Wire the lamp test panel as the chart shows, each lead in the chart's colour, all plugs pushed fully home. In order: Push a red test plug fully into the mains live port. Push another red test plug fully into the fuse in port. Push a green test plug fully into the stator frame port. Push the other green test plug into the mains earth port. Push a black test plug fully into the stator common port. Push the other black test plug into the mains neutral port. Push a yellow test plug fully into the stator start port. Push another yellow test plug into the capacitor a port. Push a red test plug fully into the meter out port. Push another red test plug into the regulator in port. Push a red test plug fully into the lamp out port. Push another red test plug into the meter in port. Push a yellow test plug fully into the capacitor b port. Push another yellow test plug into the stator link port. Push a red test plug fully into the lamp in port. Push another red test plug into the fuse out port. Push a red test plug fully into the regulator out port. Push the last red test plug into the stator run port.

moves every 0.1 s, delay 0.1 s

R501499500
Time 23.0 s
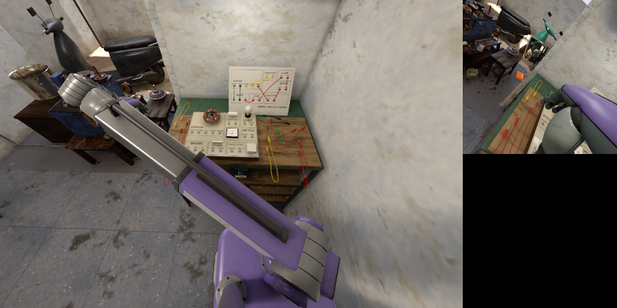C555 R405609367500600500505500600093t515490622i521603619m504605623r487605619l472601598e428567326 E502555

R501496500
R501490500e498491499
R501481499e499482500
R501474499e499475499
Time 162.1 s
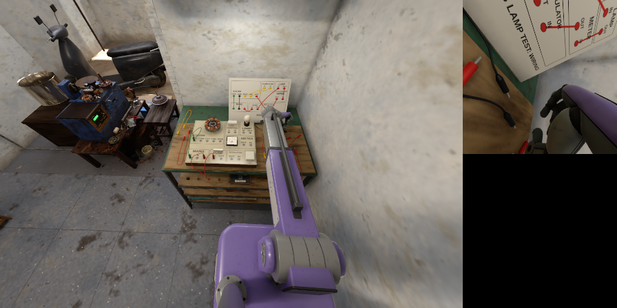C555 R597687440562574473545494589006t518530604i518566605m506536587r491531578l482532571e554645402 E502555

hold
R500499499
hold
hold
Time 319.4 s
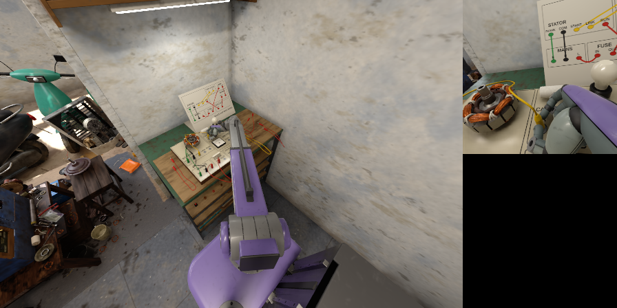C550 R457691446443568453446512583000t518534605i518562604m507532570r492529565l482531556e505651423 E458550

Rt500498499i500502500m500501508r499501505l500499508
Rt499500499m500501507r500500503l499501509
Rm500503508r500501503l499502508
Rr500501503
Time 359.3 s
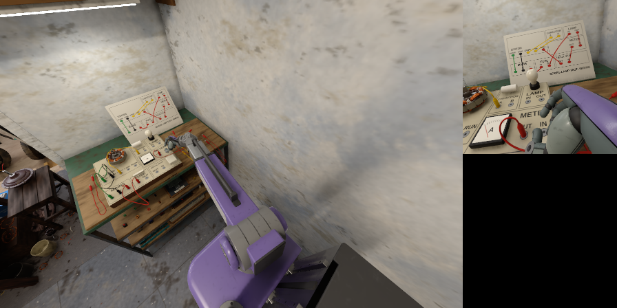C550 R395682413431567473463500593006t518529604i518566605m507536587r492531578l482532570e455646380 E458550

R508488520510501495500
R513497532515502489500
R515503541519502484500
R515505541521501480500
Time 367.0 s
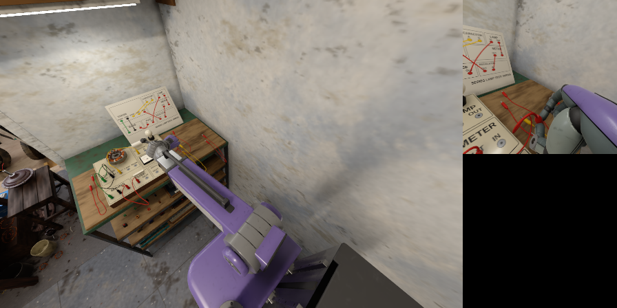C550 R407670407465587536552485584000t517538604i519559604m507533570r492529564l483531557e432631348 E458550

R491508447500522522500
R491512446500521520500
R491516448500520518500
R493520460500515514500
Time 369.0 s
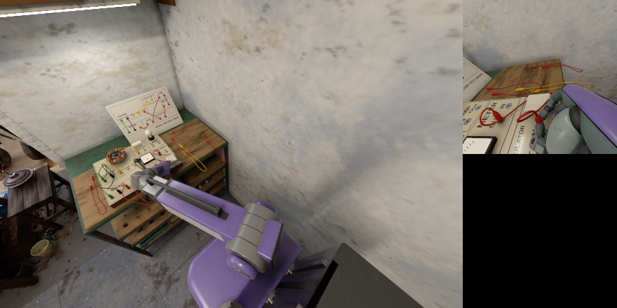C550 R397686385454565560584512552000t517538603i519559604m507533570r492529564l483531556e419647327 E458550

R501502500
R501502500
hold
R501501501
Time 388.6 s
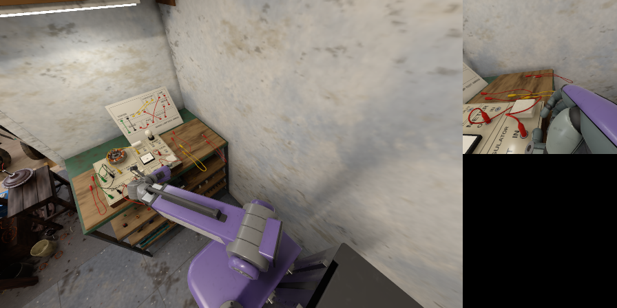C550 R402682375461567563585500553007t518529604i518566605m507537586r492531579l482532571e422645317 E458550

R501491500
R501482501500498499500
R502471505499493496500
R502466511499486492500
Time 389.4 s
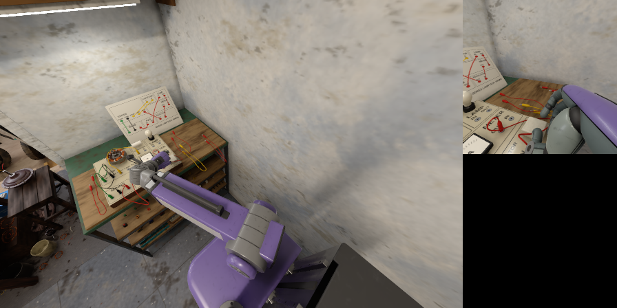C550 R402666383458577549565488575007t518529604i518566605m507537586r492531579l482532571e429632323 E458550

R501494535501475485500
R501496534502475484500
R501497534503475484500
R500499533503475485500
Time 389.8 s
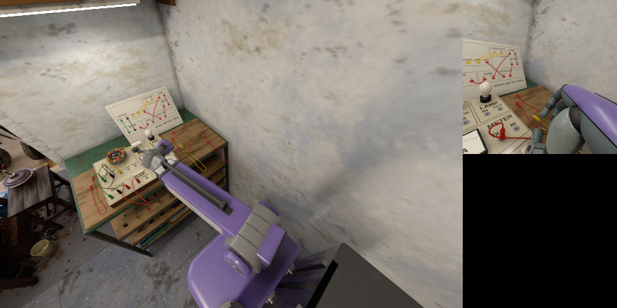C550 R402664396462586535532477592007t518529604i518566605m507537586r492531579l482532571e435628336 E458550

R500500534504475485500
R500500535504475485500
R501500537505475486500
R500501538506476487500
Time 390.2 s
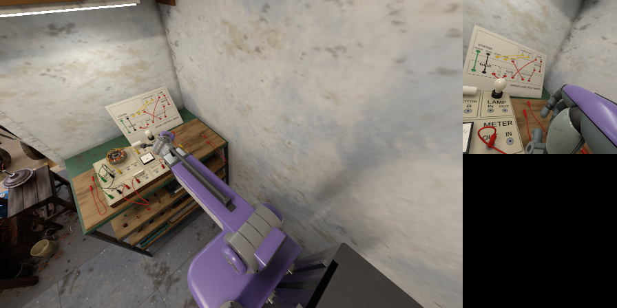C550 R402665410470592527493470595007t518529604i518566605m507537586r492531579l482532571e440627350 E458550

R500503538507478488500
R500506535506481490500
R501509527504486493500
R501511518503491495500
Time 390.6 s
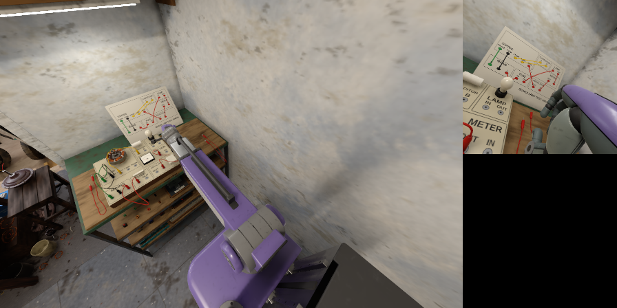C550 R402666422477594527463466587007t518529604i518566605m507537586r492531579l482532571e443627367 E458550

R501508508502495498500
R501504503
hold
hold
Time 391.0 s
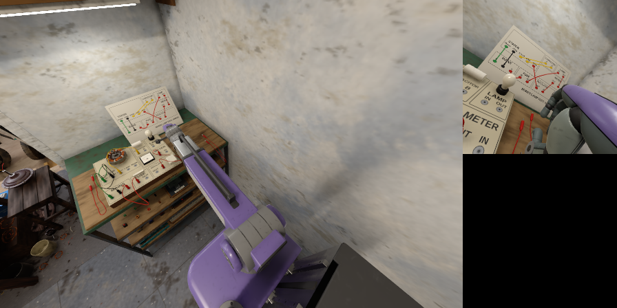C550 R402669427479594528454465582007t518529604i518566605m507537586r492531579l482532571e444630372 E458550

hold
B503503500
B511511500
B523522500
B533531500
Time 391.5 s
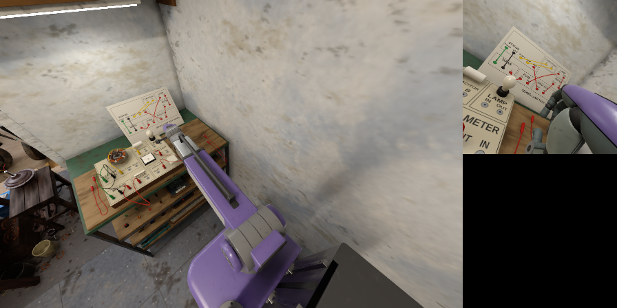C550 R401669427478594528455465582007t518529604i518566605m507537586r492531579l482532571e442630373 E458550

B539537500
B540538500
B536535500
B527527500
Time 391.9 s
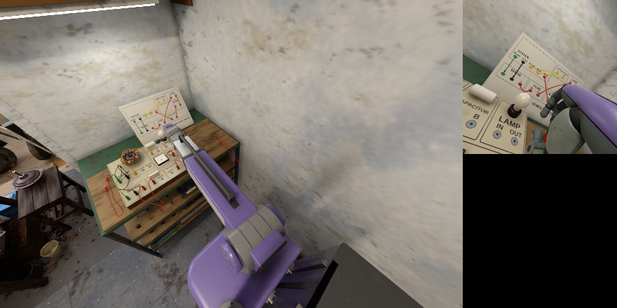C549 R405666427478594527454465582007t518529604i518566605m507537586r492531579l482532571e448627372 E458550

B516516500
hold
hold
hold
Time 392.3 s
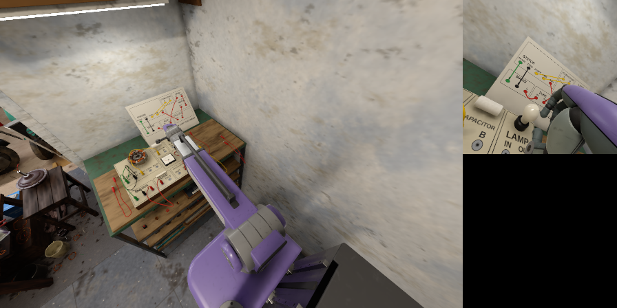C550 R402662427479594528454465582007t518529604i518566605m507537586r492531579l482532571e444623372 E458550

hold
hold
hold
hold
R504502503501497499500
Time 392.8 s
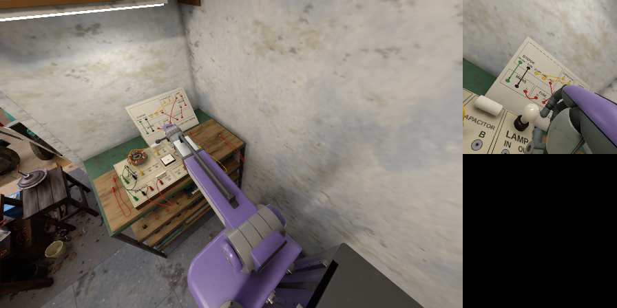C549 R405662431479594528455465582007t518529604i518566605m507537586r492531579l482532571e446623376 E458550

R507505507502494497500
R510508512504489494500
R512510515506485492500
R514511517508481490500
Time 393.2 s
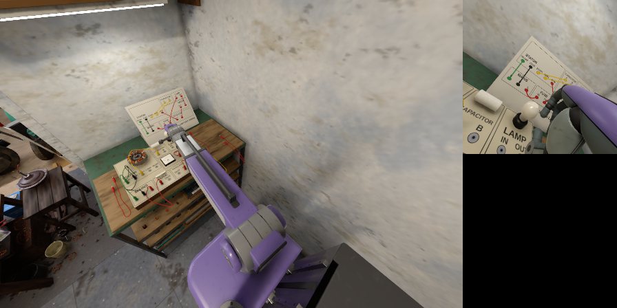C549 R407664433481594529447465578007t518529604i518566605m507537586r492531579l482532571e449624379 E458550

R515512517509478489500
R515512516510476489500
R514511516511475489500
R513510515511475489500
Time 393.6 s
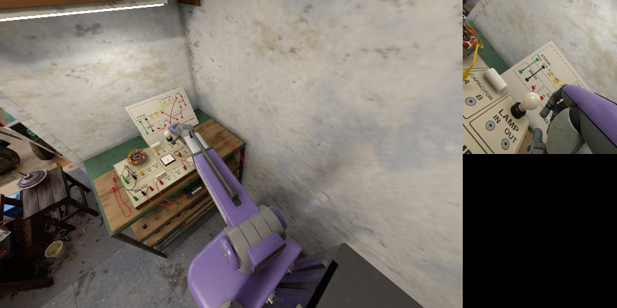C549 R412669440485593535423467554007t518529604i518566605m507537586r492531579l482532571e456628389 E458550

R512510515512475490500
R512510514513475491500
R513510514513476491500
R513511515513476492500
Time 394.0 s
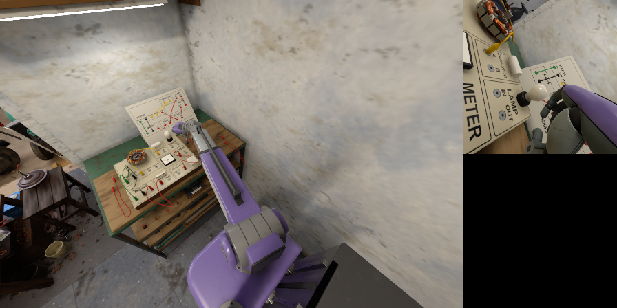C549 R417673447484588545406473519007t518529604i518566605m507537586r492531579l482532571e463632399 E458550

R513511515513475493500
R514512516514475493500
R514513516514476494500
R513515515513479495500
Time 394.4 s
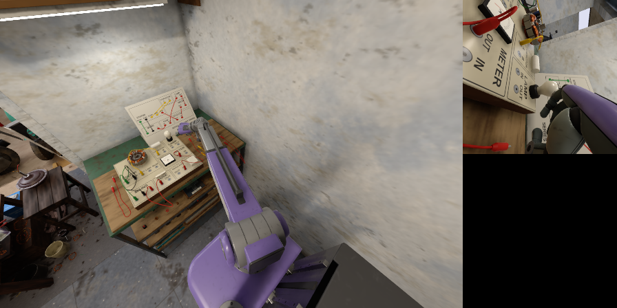C549 R422678453476581554403484482007t518529604i518566605m507537586r492531579l482532571e469636411 E458550

R511517513511482496500
R507516508507488498500
R503514503504493499500
R501509499
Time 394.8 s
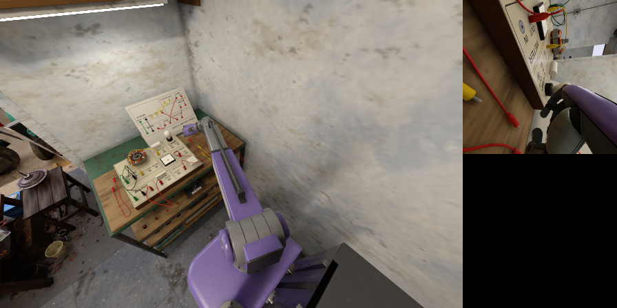C549 R426684458466573559410493457007t518529604i518566605m507537586r492531579l482532571e474642420 E458550

R501503499
hold
hold
hold
hold
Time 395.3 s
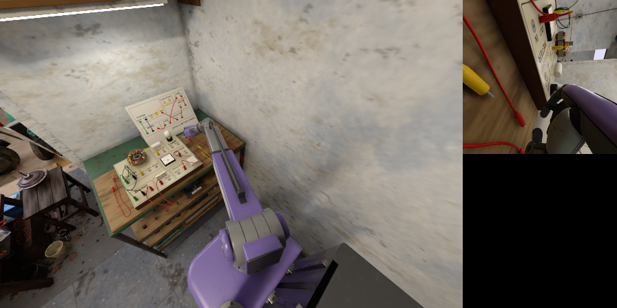C549 R426687458465573559411494454007t518529604i518566605m507537586r492531579l482532571e474644420 E458550

hold
R500499499
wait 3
R501505499
R501511498500499500500
R501516498
R501517499
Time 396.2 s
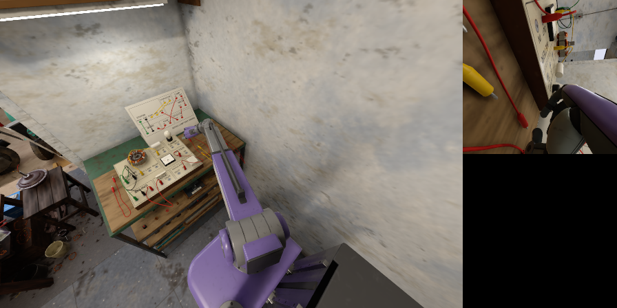C549 R426688458465573559411494454007t518529604i518566605m507537586r492531579l482532571e474646420 E458550

R500515499
R500511499
R500507499
R501505499
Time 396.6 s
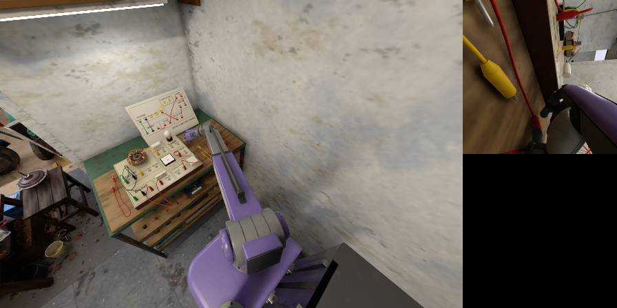C549 R426695458465573559412494454007t518529604i518566605m507537586r492531579l482532571e474651421 E458550

R501503499
hold
Rt501501500i500498499
Rt502504500i501495499
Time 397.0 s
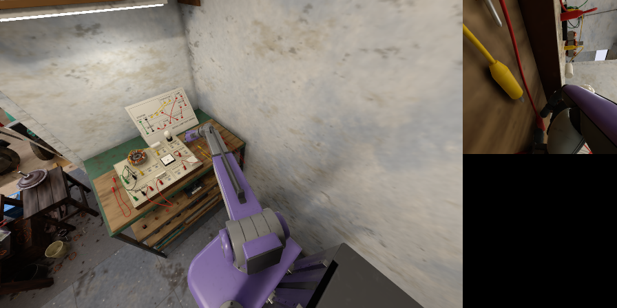C549 R426696458465573559411495454006t516530603i518566605m507537586r492531579l482532571e474653421 E458550

R500501500500500500500
Ri501495499
Rt501504500i500495499
hold
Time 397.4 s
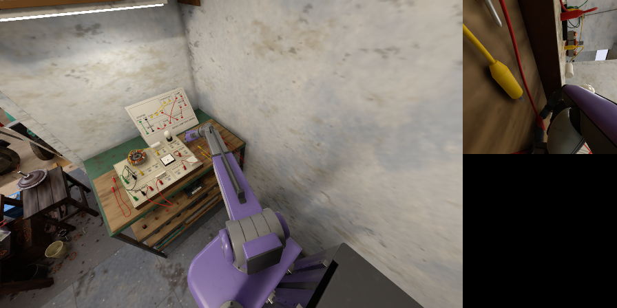C549 R426696458465573559411495454002t516532604i519561604m507537586r492531579l482532571e474652421 E458550

Rt501503500i501496499
Rt502503500i501496499
Rt501503500
Rt501502499r500500499
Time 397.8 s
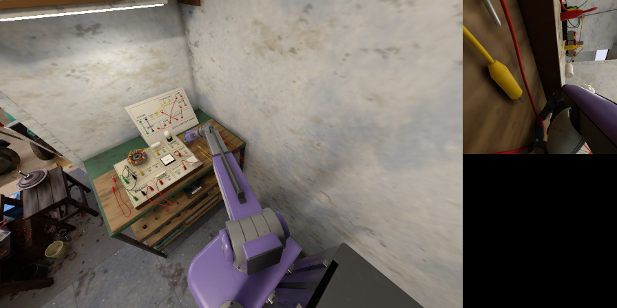C549 R426696458465573559411495454000t517534604i519559604m507537586r492531579l482532571e474652421 E458550

Rt502508496i502491495m500498497r500499496l501500497
Rt503514492i503486491m500498496l502499496
Rt502516491i503484489m500498496r500499496
Rm500498496r500499496l502499496
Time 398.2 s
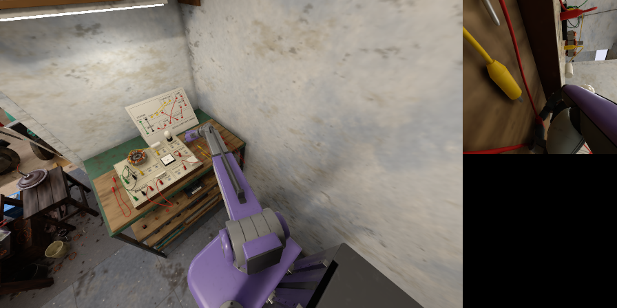C549 R425696458465573559411495454000t517536603i519557603m507535583r492530575l483532567e474652421 E458550

Rm500498496r500499496l501499496
Rm500499496r500499496l501499496
Rm500499496r500499496l501499496
Rm500499496r500499496l501500497
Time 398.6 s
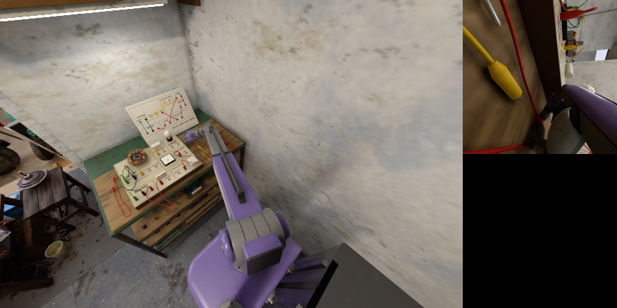C549 R426696458465573559411495454000t517537604i519557603m507533579r492529571l484530562e474652421 E458550

R501500500i503485490m500499496r500499496l501500497
R501496500t503514491i503486490m500499496r500499496
R501489500499500500500t502512493i502487492m500499496r500500496l500501498
R500480499497501500500t502511493i502489493m500500496
R499475498492505501500t501507496i501493496r499500497l500501499
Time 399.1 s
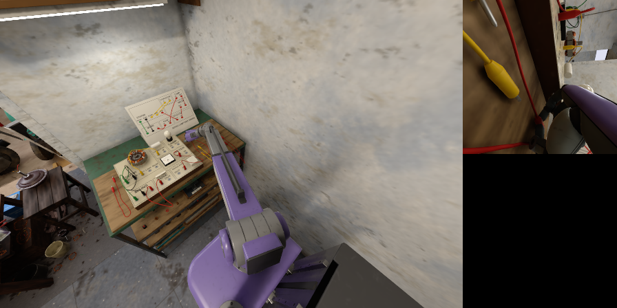C549 R426695458465573558411495454000t517537604i520557603m507532573r492528567l484530558e474651421 E458550

R498476496484509503500t501505497i500494497m500501498r499500497
R498481495478512504500
R497484494476513504500t501506496i501493496
R497486493475514503500t501508495i502492495r500501498
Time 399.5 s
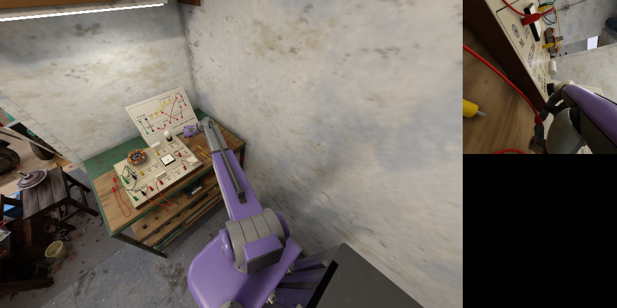C549 R425687457468581549408486463000t517537604i519557604m507532570r492528565l483531557e473643422 E458550

R497486493475514503500t501509494i502490494
R497486494475514503500t501510494i502489493
R497488494475514503500t501511493i501488492
R497489493475515502500t501513492i502488491
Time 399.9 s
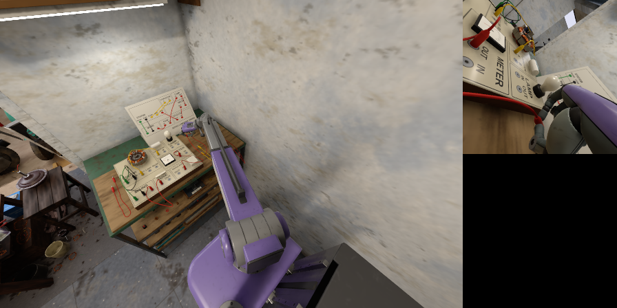C549 R424682453471593522404472492000t517537604i519557604m507533570r492529564l483531556e472638424 E458550

R498489493475515502500
R498488494475515502500
R498488494475515502500t502513492i502488492
R497488493475515501500
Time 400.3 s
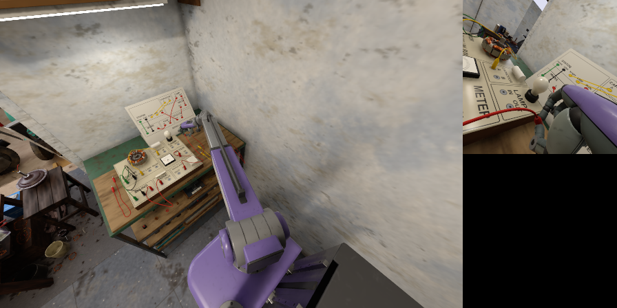C549 R422678450470595494407472522000t517537604i520557604m507533570r492529564l483531556e472635426 E458550

R497488493475515500500
R497488493475515500500
R498487493476516500500
R497487492476516500500
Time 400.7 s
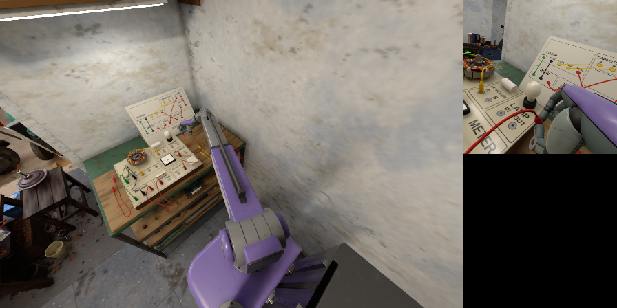C549 R421673446465588469414484549000t517537604i519557603m507533570r492529564l483531556e471632427 E458550

R497488491476516500500
R497495493477514499500
R499506495480513499500
R500513498485510499500
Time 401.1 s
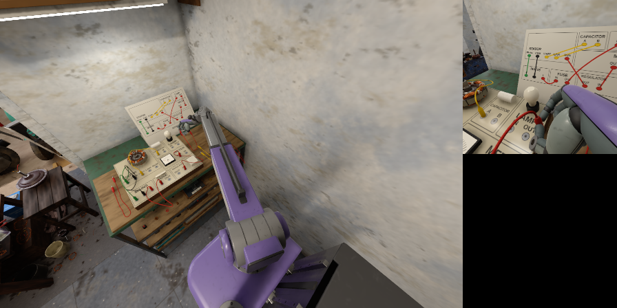C549 R419669442457575450427504569000t517537604i519557603m507533570r492529564l483531556e471630427 E458550

R501514499491506500500t501511493i502490494
R501511499t501507495i501493496
Rt501506496i501494497
hold
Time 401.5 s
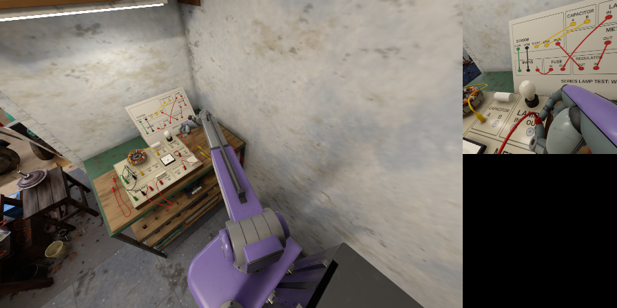C549 R419673442452567443434515574000t517537604i520557604m507533570r492529564l483531556e471635427 E458550

hold
R494500495500500499500
R487503491
R483505488499500498500
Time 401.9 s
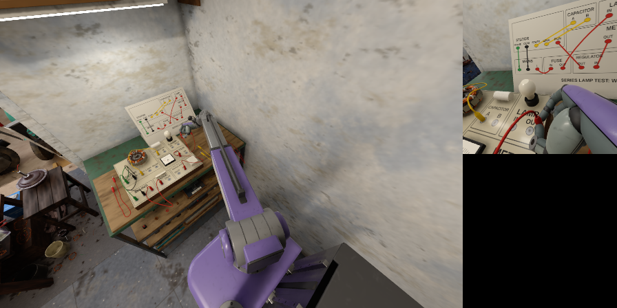C549 R419674442452567443434515574000t517537604i519557604m507533570r492529564l483531556e470635427 E458550

R484507488
R488507491
R493507493500500499500
R497506496
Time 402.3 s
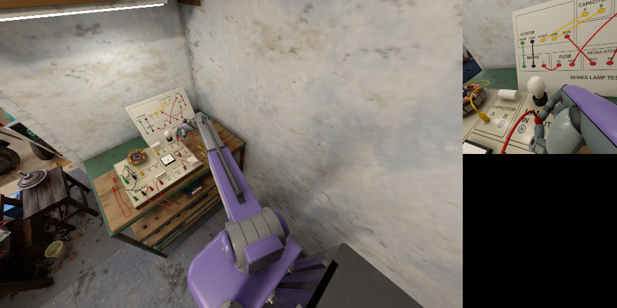C549 R412677437453567443435518574000t517537604i519557604m507533570r492529564l483531556e464637423 E458550

R499505498
R501504500
R501503500
hold
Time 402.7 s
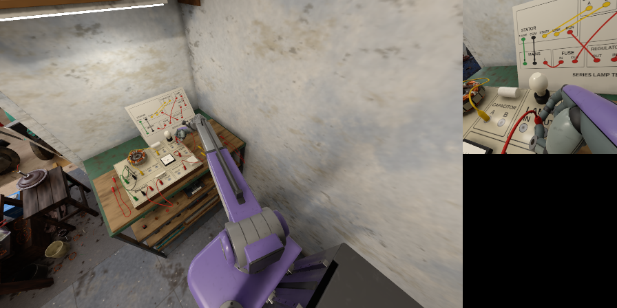C549 R411680436454568443435518574000t517537604i519557604m507533570r492529564l483531556e463639423 E458550

R501501499
hold
R501501499
hold
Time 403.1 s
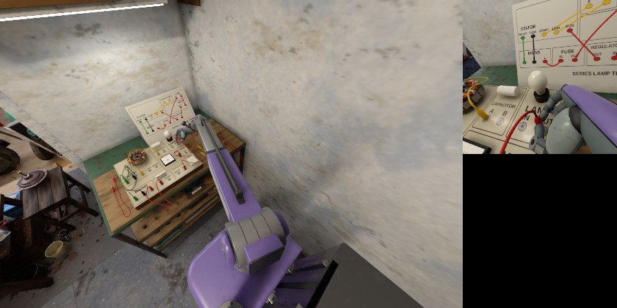C549 R411681436454568443435518574000t517537604i519557604m507533570r492529564l483531556e463640423 E458550

hold
hold
hold
Ri501493496
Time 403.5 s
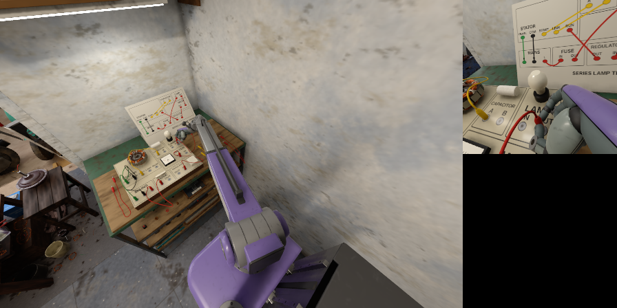C549 R411681436454568443435518574000t517537604i519557604m507533570r492529564l483531556e463640423 E458550

R500501499t501507495i502492495
Rt501508495
R501501499
R501500500t500507496
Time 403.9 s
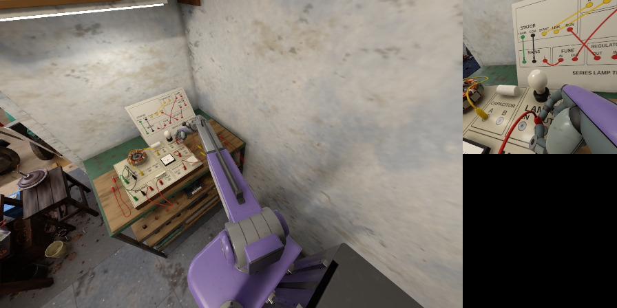C549 R411682436454568443435518574000t517537604i521557604m507533570r492529564l483531556e463641423 E458550

Rt501508495
R500500500t501509494i500490494
R500501499t501511493i500489493
Rt501513492i500488492
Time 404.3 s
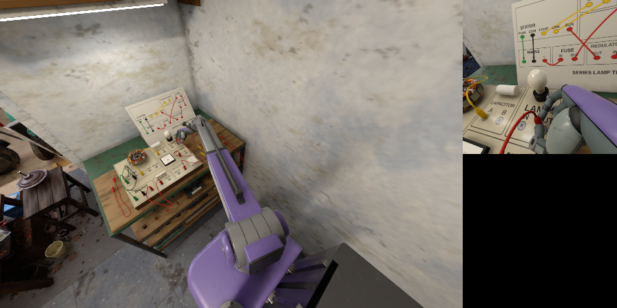C549 R411682436454568443435518574000t517537604i521557604m507533570r492529564l483531556e463641423 E458550

Rt502514491i501486491
R500501500t502516489i501485489
hold
R501502499t502516489
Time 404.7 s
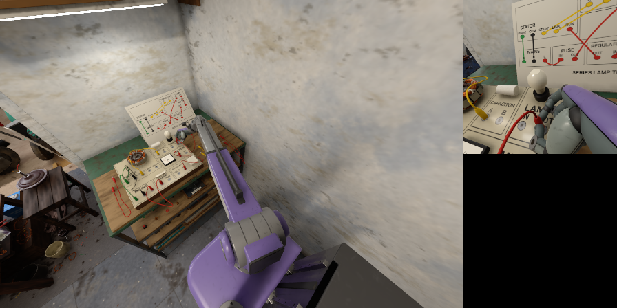C549 R411682437454568443435518574000t517537604i520557604m507533570r492529564l483531556e463641423 E458550

hold
R501502499
hold
hold
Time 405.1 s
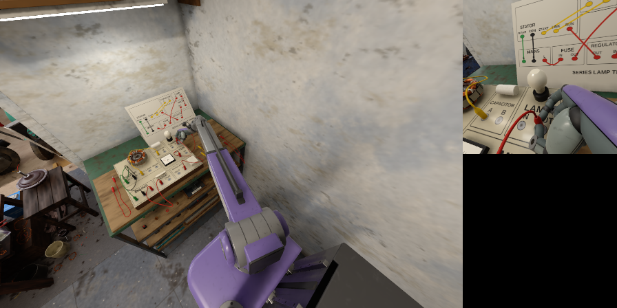C549 R411682437454568443435518574000t518537604i520557603m507533570r492529564l483531556e463641423 E458550

R501501499
hold
R500501499
hold
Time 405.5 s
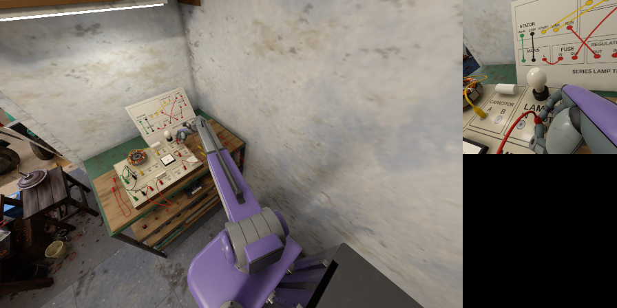C549 R411683436454568443435518574000t517537604i520557603m507533570r492529564l483531556e463642423 E458550

R501501499
R501501499
hold
hold
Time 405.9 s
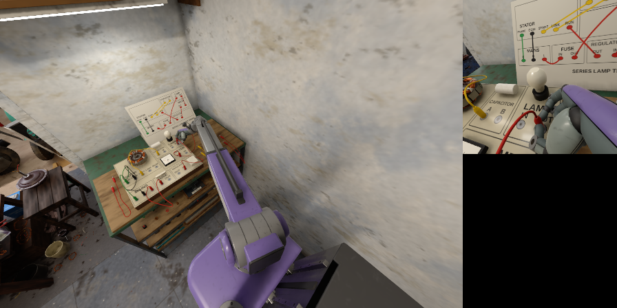C549 R411683437454568443435518574000t517537604i520557603m507533570r492529564l483531556e463642423 E458550

hold
R501499499t501512493i501489493
Rt500504498i500496498r500500499
Rt500499500i499500500r501500500l501500500
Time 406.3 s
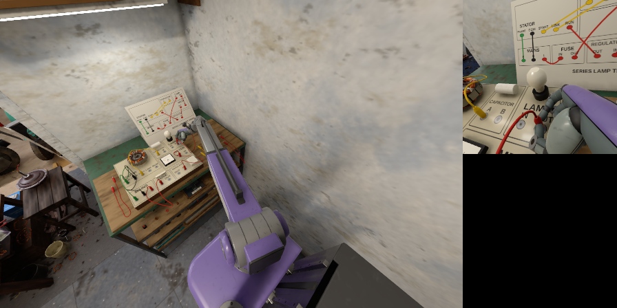C549 R411683437454568443435518574000t518537604i520557603m507533570r492529564l483531556e463642423 E458550

Ri499501500r499500500l499500500
Rt501499500i500501500r499500500l499500500
Rt500499500i500501500l500500501
Rt500496501i499503500l501500500
